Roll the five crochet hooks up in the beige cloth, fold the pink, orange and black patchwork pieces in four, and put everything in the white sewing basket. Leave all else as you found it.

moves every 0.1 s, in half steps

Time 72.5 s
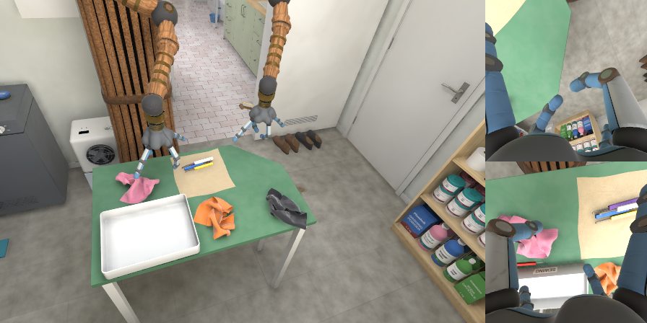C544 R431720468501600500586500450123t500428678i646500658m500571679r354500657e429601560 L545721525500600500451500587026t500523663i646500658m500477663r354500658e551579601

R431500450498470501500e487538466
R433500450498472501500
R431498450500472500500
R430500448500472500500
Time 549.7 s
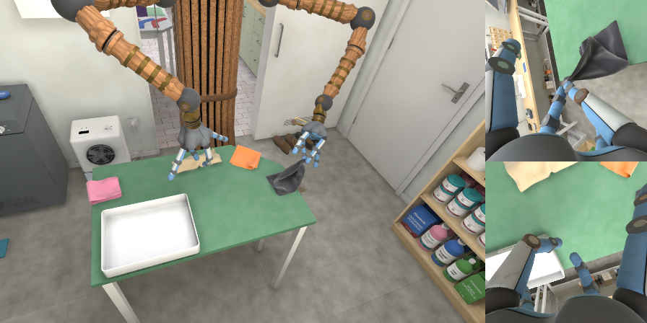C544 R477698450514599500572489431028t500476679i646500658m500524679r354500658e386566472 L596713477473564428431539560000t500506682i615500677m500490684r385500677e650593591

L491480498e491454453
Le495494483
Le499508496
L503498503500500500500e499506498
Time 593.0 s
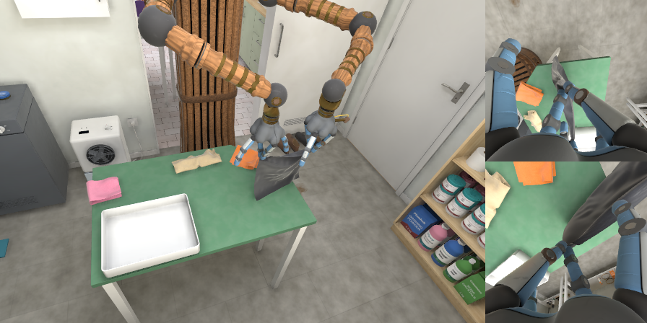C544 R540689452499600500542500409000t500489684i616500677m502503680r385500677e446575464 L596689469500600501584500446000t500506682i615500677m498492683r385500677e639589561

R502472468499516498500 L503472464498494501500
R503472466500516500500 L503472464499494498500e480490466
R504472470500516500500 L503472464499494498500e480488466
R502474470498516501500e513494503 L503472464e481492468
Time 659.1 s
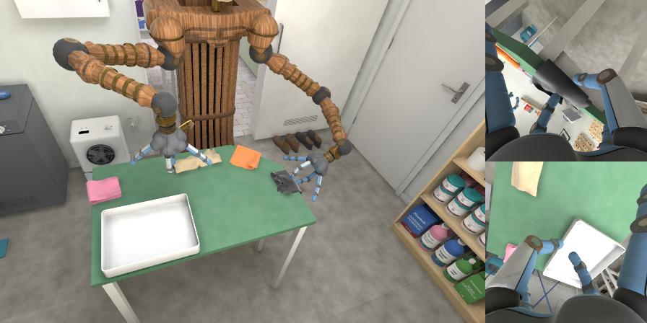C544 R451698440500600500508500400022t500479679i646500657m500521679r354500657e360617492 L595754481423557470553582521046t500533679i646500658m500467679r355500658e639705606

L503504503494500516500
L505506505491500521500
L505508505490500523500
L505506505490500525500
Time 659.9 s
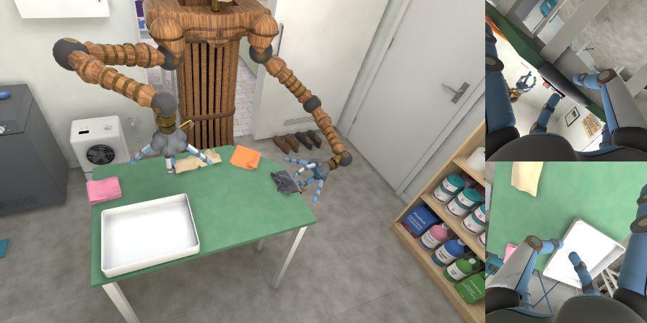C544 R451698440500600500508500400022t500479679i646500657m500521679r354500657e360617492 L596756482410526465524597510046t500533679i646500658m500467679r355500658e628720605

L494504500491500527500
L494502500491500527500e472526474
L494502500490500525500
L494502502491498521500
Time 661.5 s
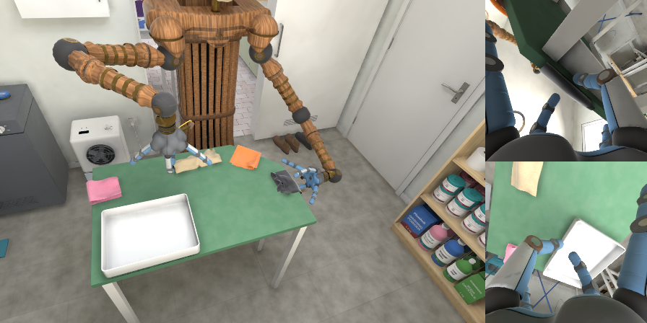C544 R451698439500600500508500400022t500479679i646500657m500521679r354500657e360617492 L593756481409479464480598492046t500533679i646500658m500467679r355500658e614733594

L496496501496500507500
L496494501e504494491
L502492501
L505494505
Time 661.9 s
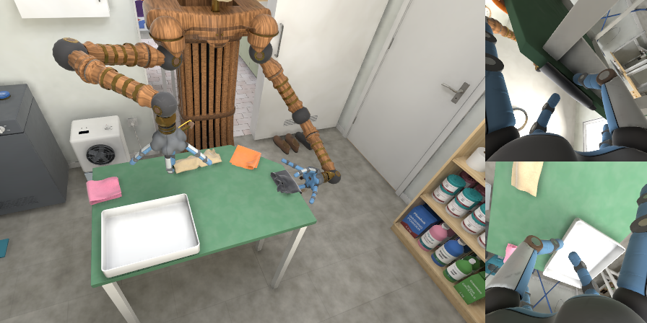C544 R451698440500600500508500400022t500479679i646500657m500521679r354500657e360617492 L593755481410476465478597491046t500533679i646500658m500467679r355500658e614733593

L507494504
L507494504
L507494504
L508494506
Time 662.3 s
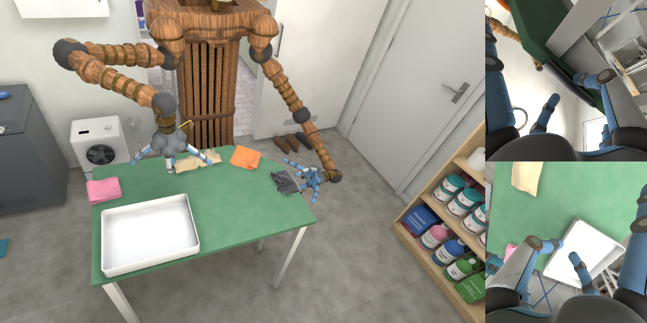C544 R451698440500600500508500400022t500479679i646500657m500521679r354500657e360617492 L594755481410476465478597491046t500533679i646500658m500467679r355500658e615733593

L506492507
L505488505501500498500
L505486503502500493500
L503484503504500491500
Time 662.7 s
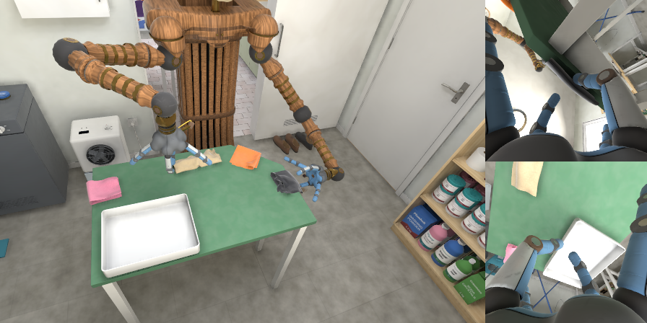C544 R451698440500600500508500400022t500479679i646500657m500521679r354500657e360617492 L596753482409479464480598492046t500533679i646500658m500467679r355500658e616732595

L501480502504500491500
L499480502504500493500
L496482501502500493500
L494484500502500491500e514488507
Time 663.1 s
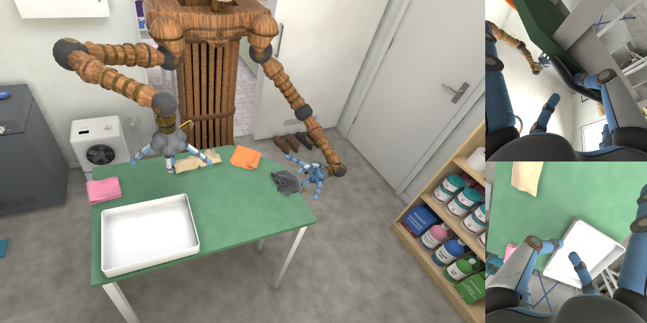C544 R451698440500600500508500400022t500479679i646500657m500521679r354500657e360617492 L595749482408486464487599495046t500533679i646500658m500467679r355500658e618731599

L494488500502500493500e514488505
L494492500503500495500
hold
hold
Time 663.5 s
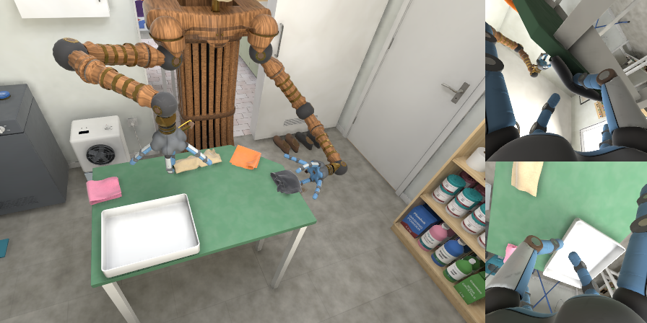C544 R451698440500600500508500400022t500479679i646500657m500521679r354500657e360617492 L594748481407490464490599497046t500533679i646500658m500467679r355500658e620729600

hold
L501500502t500495500m500505500
L499502502
L499504502t500495500
L499506502t500495500m500505500
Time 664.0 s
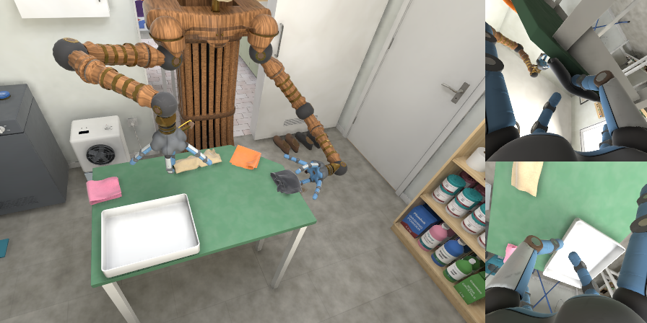C544 R451698440500600500508500400022t500479679i646500657m500521679r354500657e360617492 L594749482407490464490599497037t500528679i646500658m500471679r355500658e620729600

L499504502t500495500m500505500
L499504502t500495500m500505500
L501504502t500495500m500505500
L501506502t500495500m500505500
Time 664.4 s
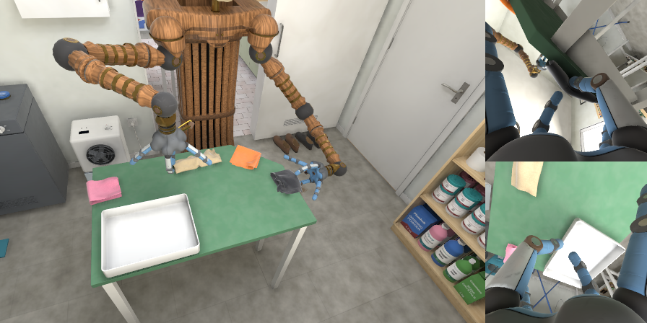C544 R451698440500600500508500400022t500479679i646500657m500521679r354500657e360617492 L594750482407490464490599497027t500523679i646500658m500476679r355500658e619730600

L499506502t500495500m500505500
L498504501t500495500m500506500
L498504501t500495500m500506500
L501504502t500495500m500506500
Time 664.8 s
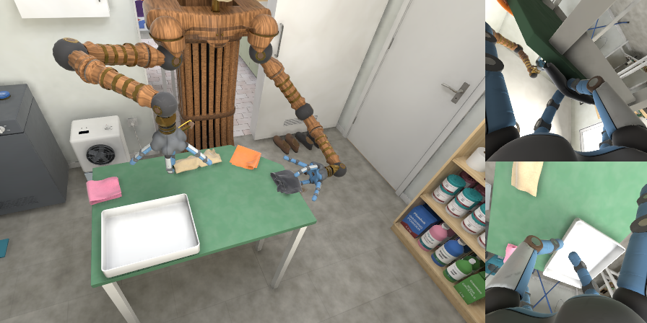C544 R451698440500600500508500400022t500479679i646500657m500521679r354500657e360617492 L594751481407490464490599497015t500517679i646500658m500482679r355500658e619730599

L501504502t500494500m500506500
L499504502t500494499m500507499
L499504502t500493499m500509498
L501504502t500494500m500507499
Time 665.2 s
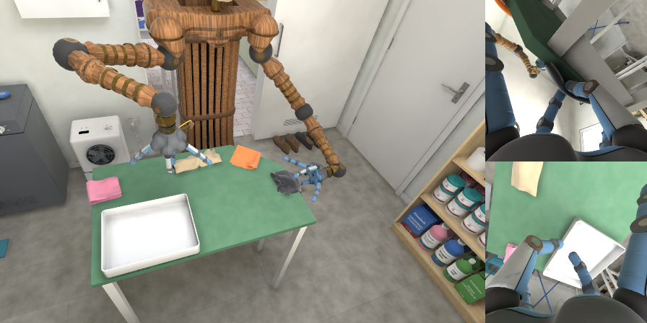C544 R451698440500600500508500400022t500479679i646500657m500521679r354500657e360617492 L594753482407490464490599497002t500510679i646500658m500488680r355500658e619730599

Lt500495500m500507501
L499502502t500493500m500509500
Lt500493499m500510498
Lt500489494i497500502m500518491r503500503
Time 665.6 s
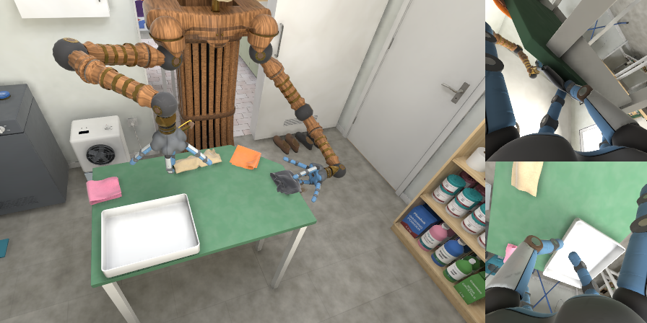C544 R451698440500600500508500400022t500479679i646500657m500521679r354500657e360617492 L594754482407490464490599497000t500508683i646500658m500489684r355500658e618730598

Lt500481490i494500505m500528485r506500505
Lt500477487i492500506m500534481r508500506
Li492500506r508500506
Li492500506r508500506
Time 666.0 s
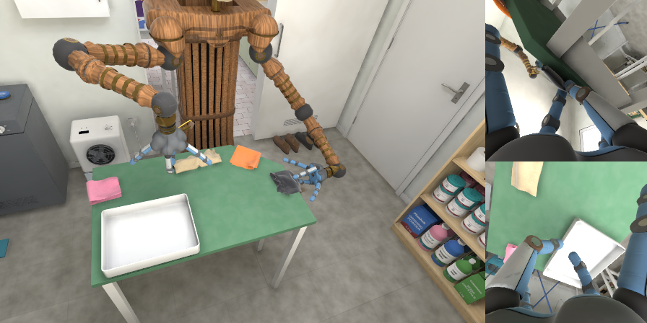C544 R451698440500600500508500400022t500479679i646500657m500521679r354500657e360617492 L594754482407490464490599497000t500509683i639500663m500490684r361500663e618730598

Li492500506r508500505
Li492500505r508500505
Li492500505r508500505
Li492500505r508500505
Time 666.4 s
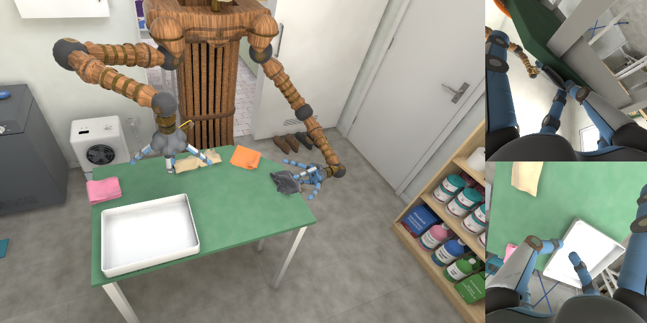C544 R451698440500600500508500400022t500479679i646500657m500521679r354500657e360617492 L594754482407490464490599497000t500509683i629500670m500490684r371500670e618730598

Li492500505r508500504
Li491500505r508500504
Lr507500504
L498494501501500496500r505500503
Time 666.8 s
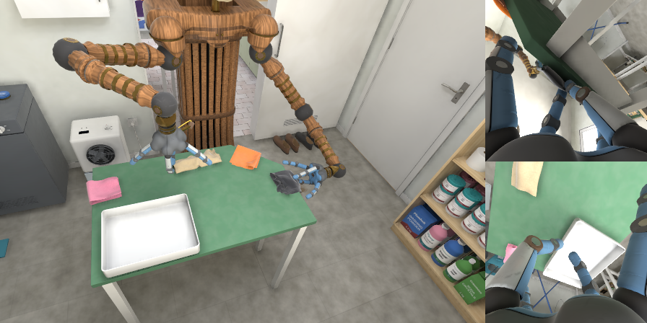C544 R451698440500600500508500400022t500479679i646500657m500521679r354500657e360617492 L594754482407490464490599497000t500509683i619500676m500490684r380500675e618730598

L499488502502500491500i497500501r504500502
L501482504504500484500i497500501e525478516
L501474504509500479500
L499470502510500475500
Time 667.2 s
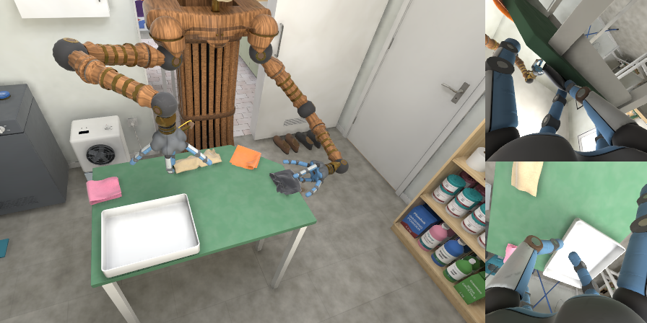C544 R451698440500600500508500400022t500479679i646500657m500521679r354500657e360617492 L594751482407499464499600500000t500509683i616500677m500490684r384500677e623726603

L494470502509500473500
L494472500509500473500
L492472500512500474500e538454509
L491472498512500474500e539448506
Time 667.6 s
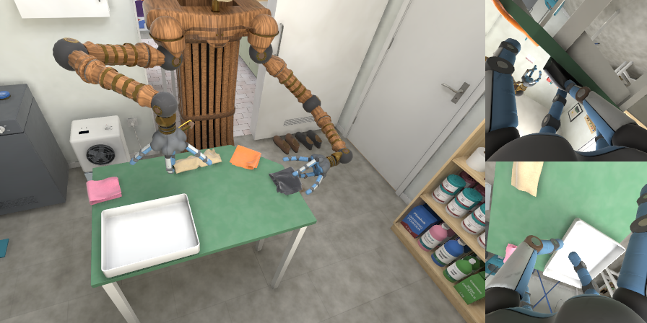C544 R451698440500600500508500400022t500479679i646500657m500521679r354500657e360617492 L593746481409520464519598507000t500509683i616500677m500490684r385500677e630718607

L491472498509500473500e538446502
L489472499509500473500
L489472499509500473500
L487474497509500473500
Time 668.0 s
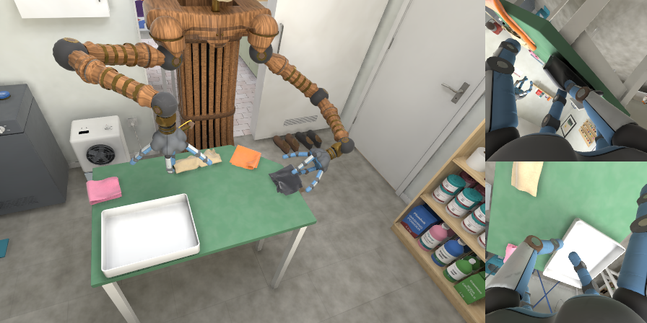C544 R451698440500600500508500400022t500479679i646500657m500521679r354500657e360617492 L591741481416544467540590516000t500509683i615500677m500490684r385500677e638707608

L487474497511500472500
L487472497512500474500e533428477
L487472497510500475500e530426473
L482474496509500473500e525428468
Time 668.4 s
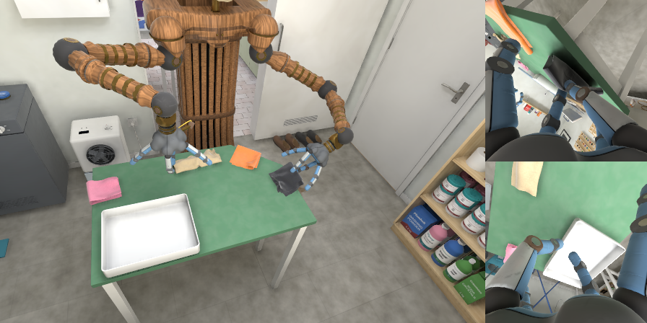C544 R451698440500600500508500400022t500479679i646500657m500521679r354500657e360617492 L589736480427562472558578523000t500509683i616500677m500490684r385500677e645692605

L480474495509500473500e521426461
L478474494509500473500
L478474494511502472500
L478476494511502472500
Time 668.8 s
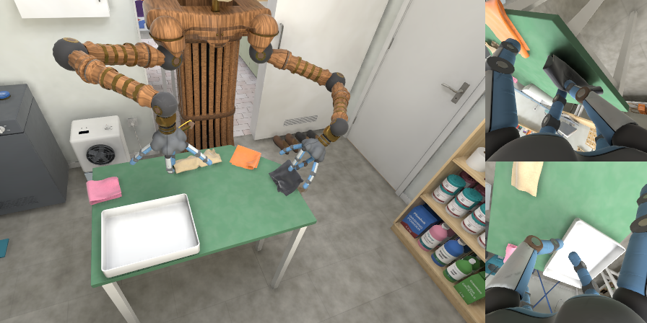C544 R451698440500600500508500400022t500479679i646500657m500521679r354500657e360617492 L586732479440576476571565528000t500509683i616500677m500490684r385500677e649675597

L478476494510500475500
L478476496510500475500e498430445
L481478497508500477500e494432446
L485484498505500482500e492450456
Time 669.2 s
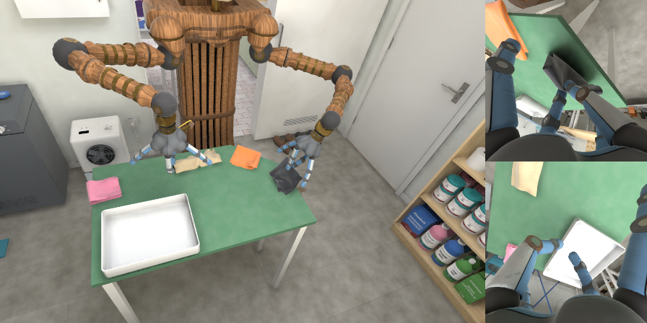C544 R451698440500600500508500400022t500479679i646500657m500521679r354500657e360616492 L581727477457589484583546533000t500509683i616500677m500490684r385500677e649659586

L491490498503500489500e495470472
hold
L499496502
L501498502500500500500
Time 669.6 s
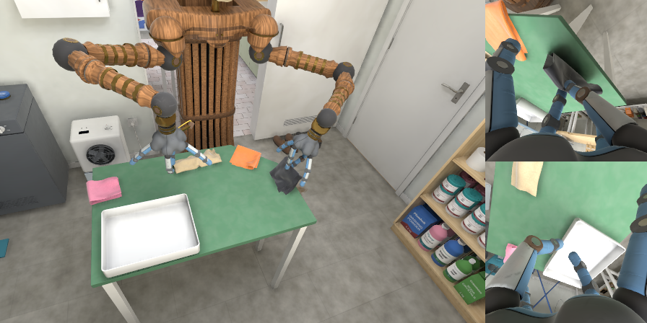C544 R451698439500600500508500400022t500479679i646500657m500521679r354500657e360617492 L580726477462591485585541533000t500509683i616500677m500490684r385500677e649655583

hold
hold
L499498502
L499496502
L496494501501500498500
